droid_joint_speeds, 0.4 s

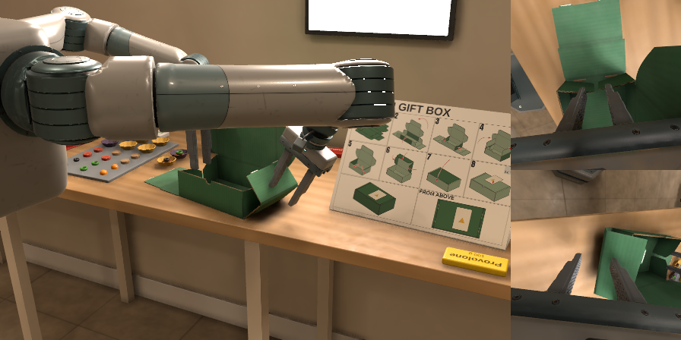R joints 88 44 -108 90 -66 51 -146, 641 -177 75, -1 49 -87, -1 87 49, 57. L joints 92 25 -109 89 92 -72 -26, 651 120 81, 1 0 -100, 100 2 1, 38. Torso joints 781. Base. Camera -348 -951 633, 70 61 -37, 65 -76 -3

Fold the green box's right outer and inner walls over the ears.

[0.08, -0.25, -0.06, 0.05, -0.18, -0.02, 0.39, 0.57, 0.00, 0.00, 0.00, 0.00, 0.00, 0.00, 0.00, 0.70, 0.000, 0.000, 0.000, 0.000]
